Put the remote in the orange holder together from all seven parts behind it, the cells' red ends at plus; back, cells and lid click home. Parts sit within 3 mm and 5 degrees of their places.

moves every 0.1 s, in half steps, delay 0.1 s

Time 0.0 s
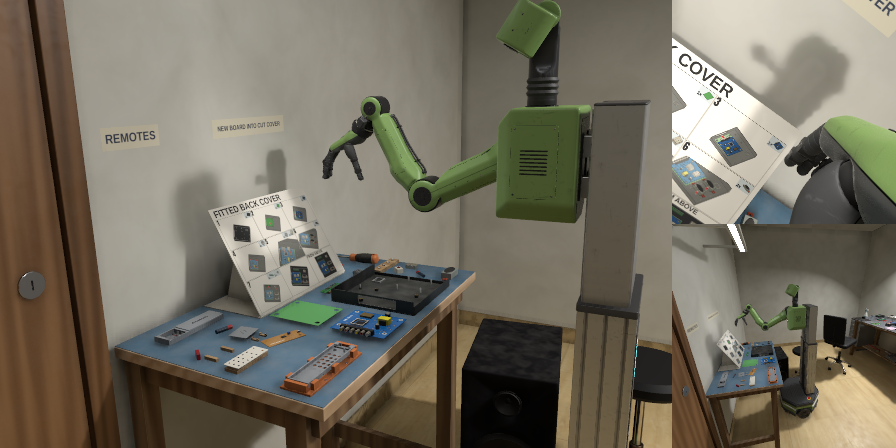C514 R504560669500600500414500551096t515488623i521606624m504606625r487607622e563570639

hold
R500496500
R500486500e500486500
R500472500e500472500
R500460500e500460500
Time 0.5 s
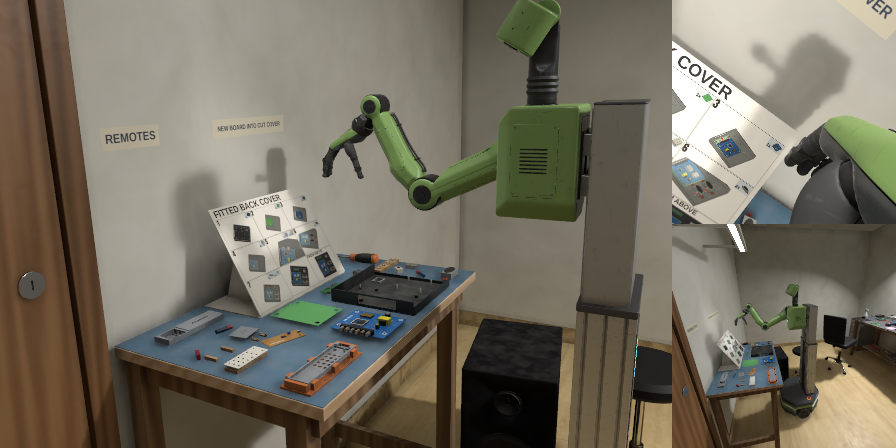C514 R504558669500600500414500551096t515488623i521606624m504606625r487607622e562569639

R500452500e498454501
R500448500e497450502
R500452500e498454501
R500456500e500458500
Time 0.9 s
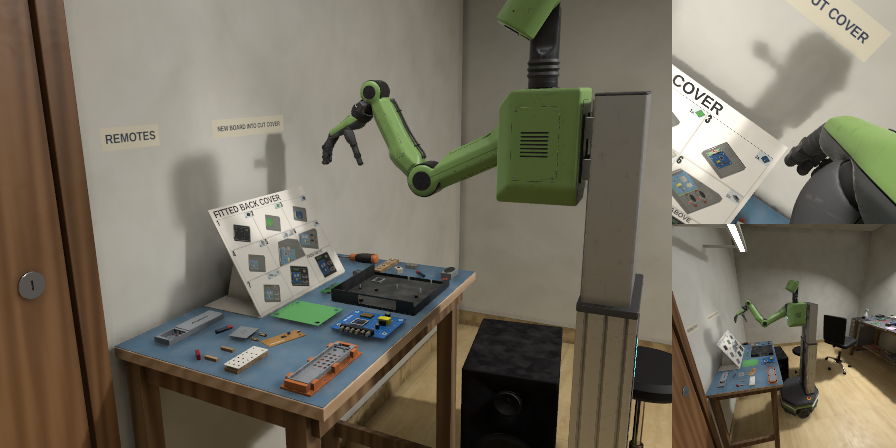C514 R504547669500600500414500551096t515488623i521606624m504606625r487607622e562557639

R500458500e500458500
R500460500e502460499
R499458498e500458500
R501460497e500460500
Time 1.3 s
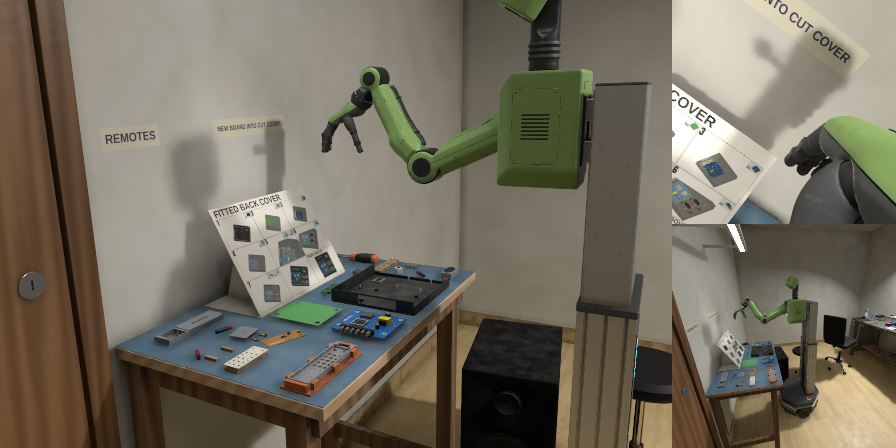C514 R504539669500600500414500551096t515488623i521606624m504606625r487607622e562551639

R500460500e500460500
R500460500e500460500
R500458500e500460500
R500462500e502462499
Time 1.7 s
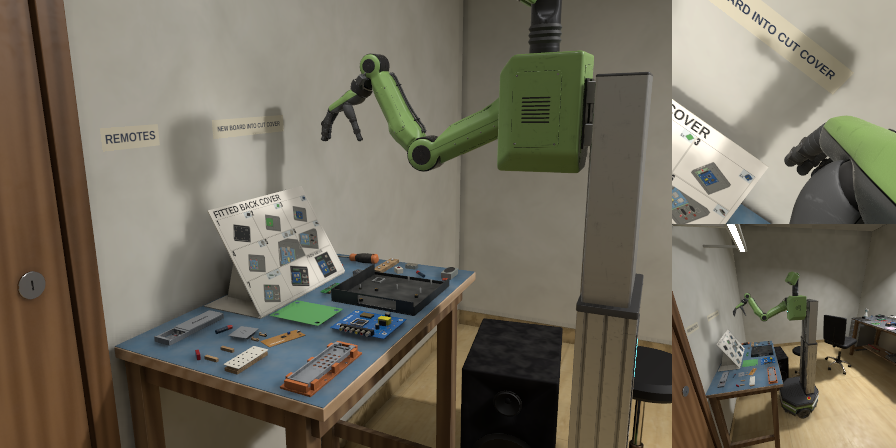C514 R504529669500600500414500551096t515488623i521606624m504606625r487607622e562540639

R500462500e502460499
R500468500e503464498
R500478500e503474498
R500490500
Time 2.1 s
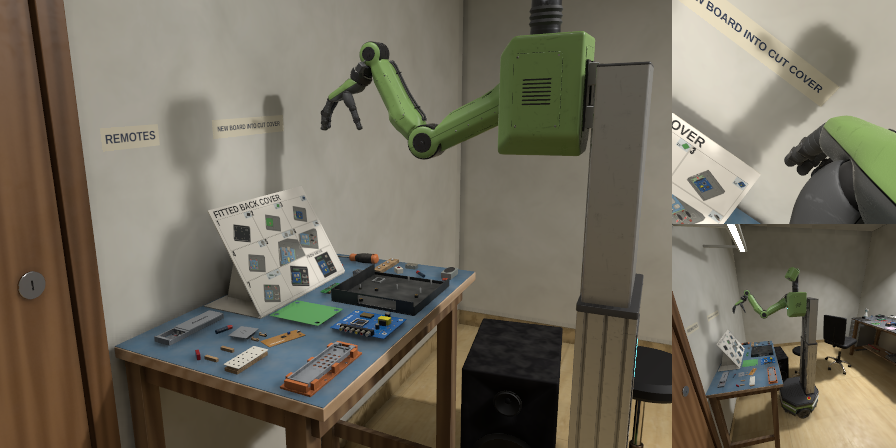C514 R504523669500600500414500551096t515488623i521606624m504606625r487607622e563533639

hold
hold
hold
hold
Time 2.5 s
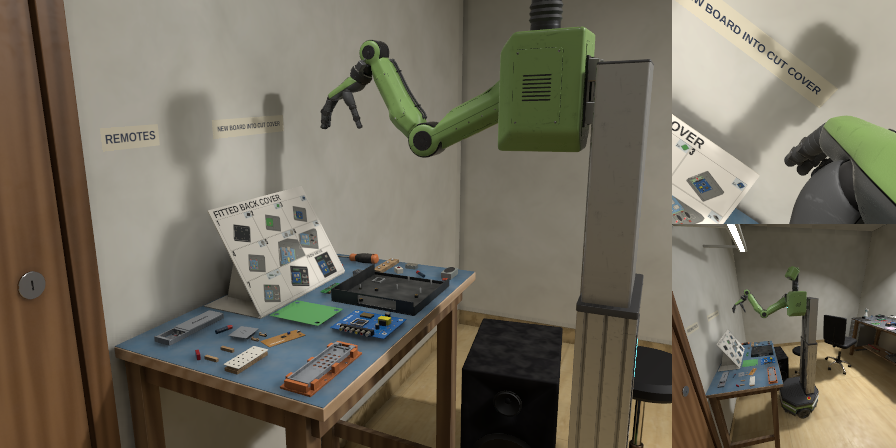C514 R504523669500600500414500551096t515488623i521606624m504606625r487607622e563533639

hold
Ri499500500m500491500r500498500
Ri497500500m500470494r500475500
Ri495500500m501447474r501445484
Ri495500500m502449453r502441459
Rm502470457r503462446
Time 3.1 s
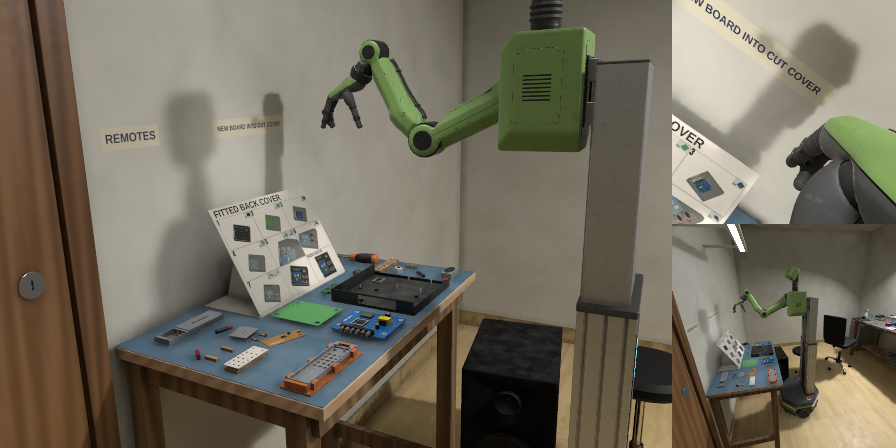C514 R504522669500600500414500551086t515488623i518605624m504573618r488578620e563533639

Rr502489464
Rr501498484
Rm500500498r500500495
hold
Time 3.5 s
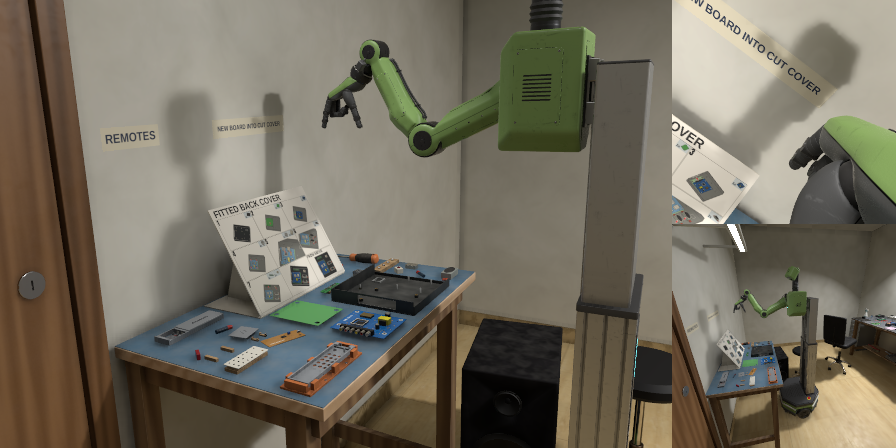C514 R504522669500600500414500551071t515488623i515605624m506544575r490541569e563533639

B500500502
B500500506
B500500512
R499500498 B500500518
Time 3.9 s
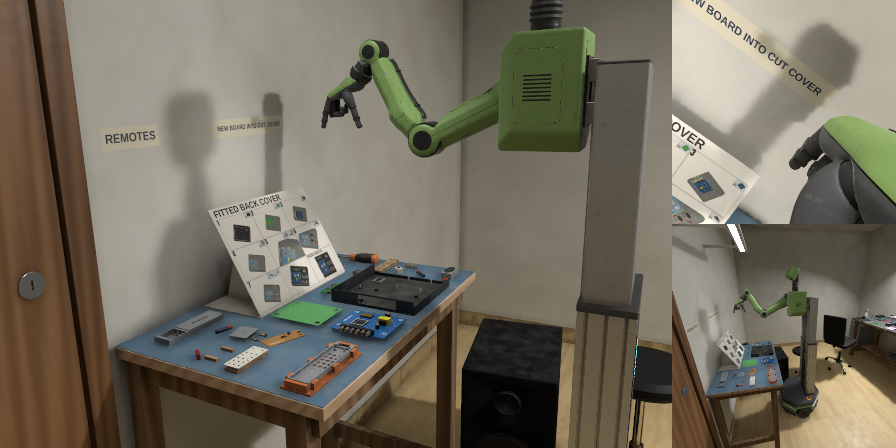C514 R503522669500600500413500550072t515488623i515605624m506544574r490541566e562533639

B500500524
B500500529
R499500498 B500500535
B500500541
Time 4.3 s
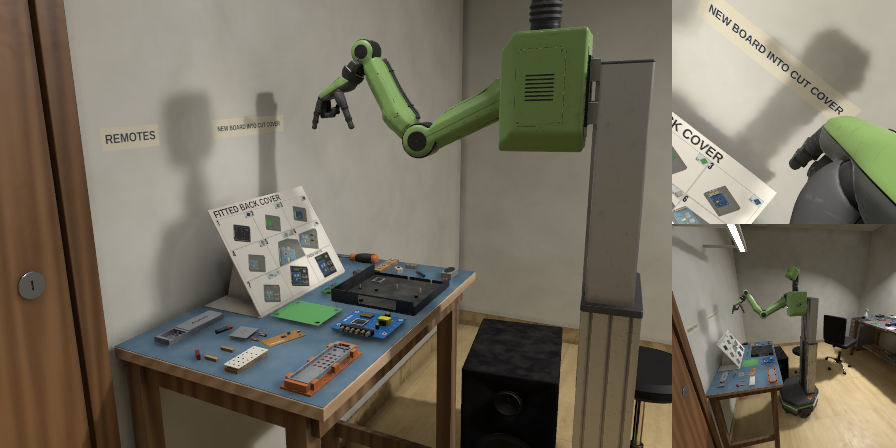C514 R495522659500600500410500543072t515488623i515605624m506544574r490541566e555533633

R499500498 B500500546
B500500551
B500500555
R499500498 B500500560
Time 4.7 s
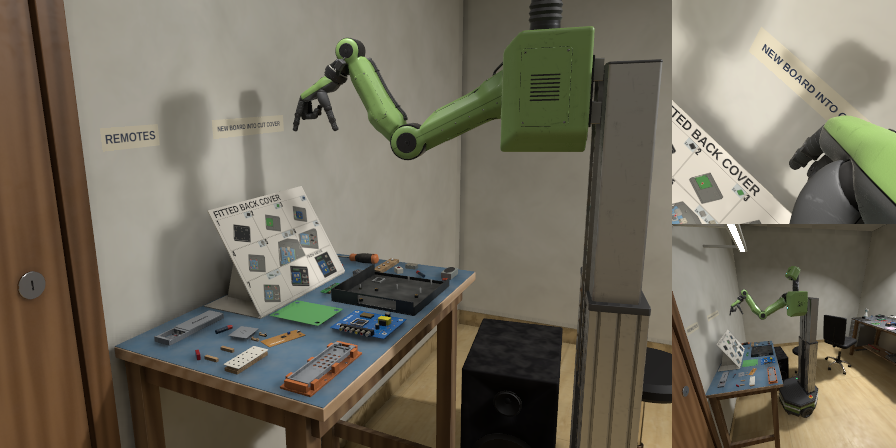C514 R482523641500600500405500530072t515488623i515605624m506544574r490541566e544533622

B500500565
B500500569
B500500572
R501498497 B500500575
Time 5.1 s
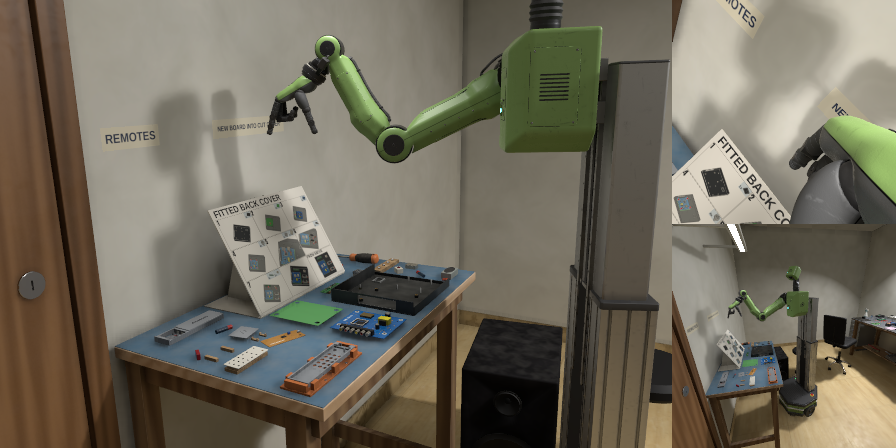C514 R469523616500600500401500514072t515488623i515605624m506544574r490541566e535533610

B500500579
B500500582
B500500584
B500500586
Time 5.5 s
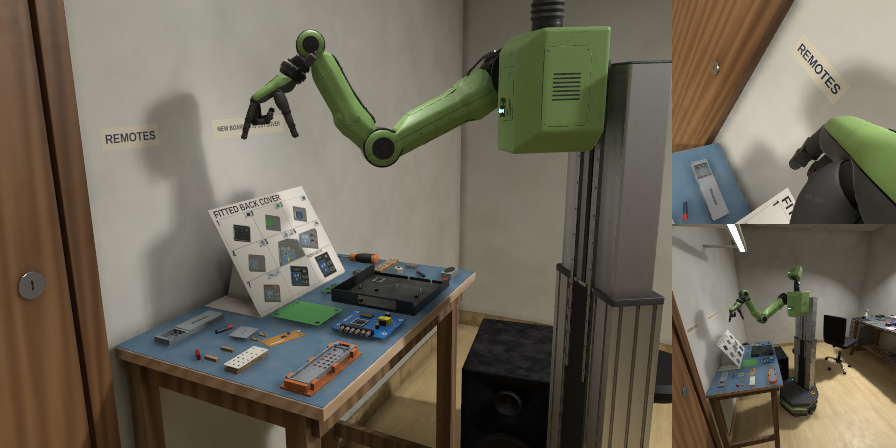C514 R459522575500600500401500488072t515488623i515605624m506544574r490541566e523533583

B500500587
R501500497 B500500588
B500500589
B500500590
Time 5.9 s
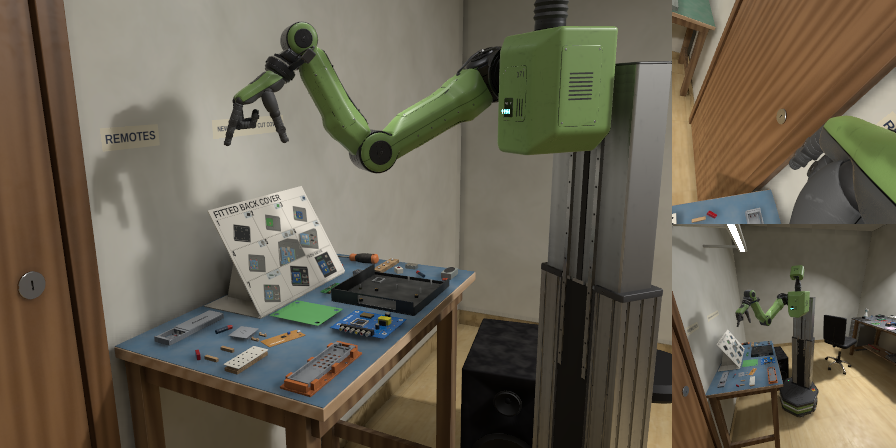C514 R459522539500600500406500467072t515488623i515605624m506544574r490541566e520533564

B500500590
B500500589
B500500589
B500500588
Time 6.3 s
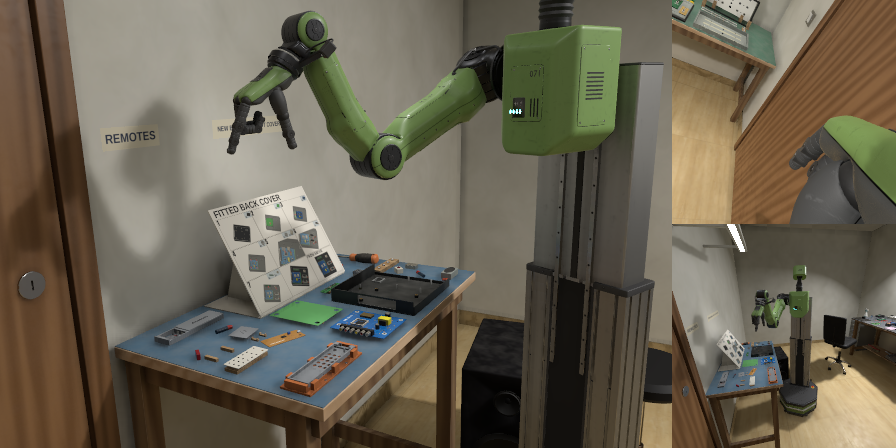C514 R468523497500600500417500444072t515488623i515605624m506544574r490541566e521533538

B500500586
B500500583
B500500581
B500500578
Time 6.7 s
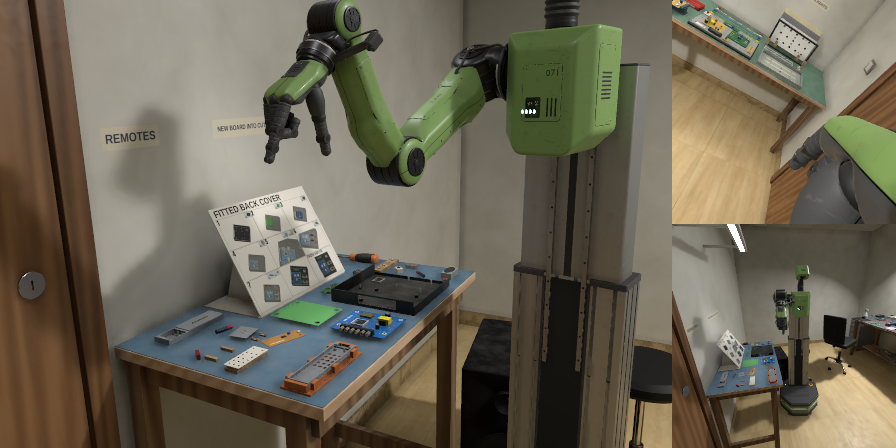C514 R490523457500600500436500423072t515488623i515605624m506544574r490541566e531533508

B500500575
B500500571
R500500500 B500500568
B500500564
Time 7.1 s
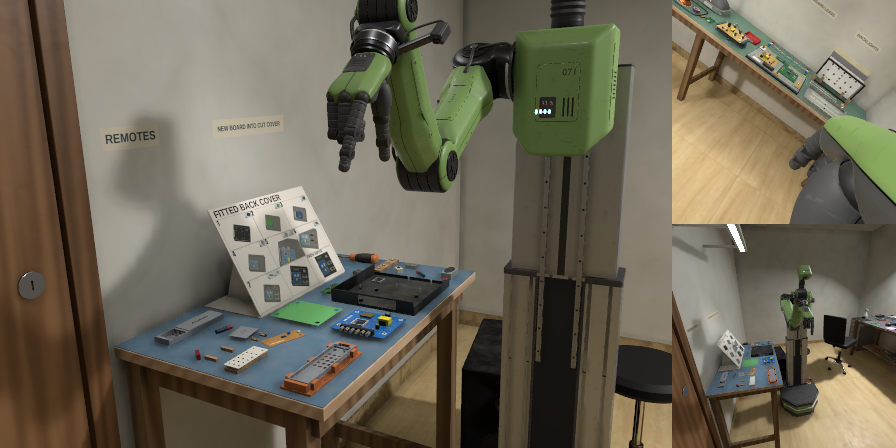C514 R511523434500600500452500412072t515488623i515605624m506544574r490541566e540533494

B500500560
R501498502 B500500555
B500500549
B500500544
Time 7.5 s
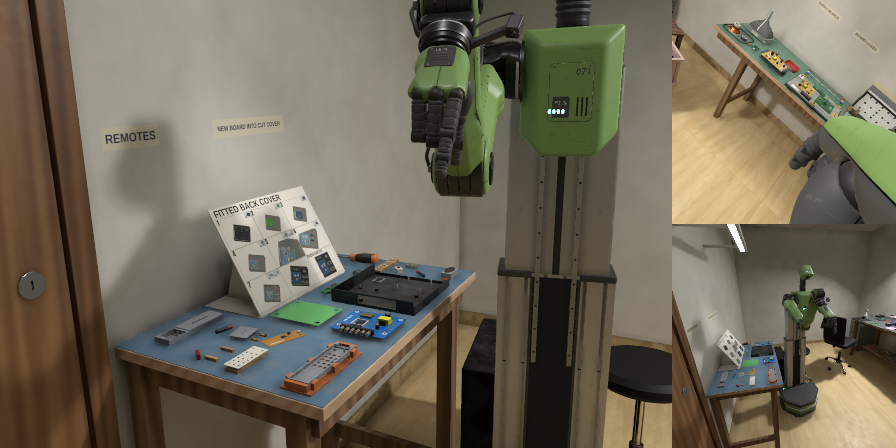C514 R534523416500600500468500405072t515488623i515605624m506544574r490541566e552533480

R498500501 B500500539
B500500534
B500500528
B500500522
